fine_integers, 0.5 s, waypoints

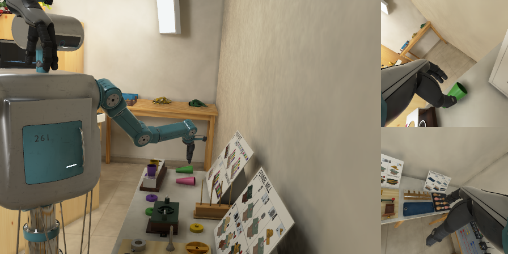R 438 -177 611, 0 0 -100, 100 0 0, 96, tips 15 -12 123, 21 106 124, 4 106 125. L -57 824 81, 0 0 -100, 70 -72 0, 50, tips 15 -14 124, 21 -79 126, 4 -79 125. Base. Camera 1221 -502 662, -68 70 -21, 70 71 7
43829,-17713,61056,-22193,-22206,30,9600,1501,-1200,12308,2122,10562,12426,403,10631,12533,-5687,82404,8128,-29082,-11814,-81,5029,1544,-1393,12434,2122,-7926,12558,393,-7918,12524,0,0,0

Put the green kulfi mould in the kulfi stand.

43817,-17722,61059,-22195,-22207,34,9600,1500,-1198,12309,2123,10560,12426,403,10630,12534,-5579,82595,2689,-28962,-11968,29,5069,1558,-1339,12436,2120,-7943,12559,397,-7840,12526,-12,5,0
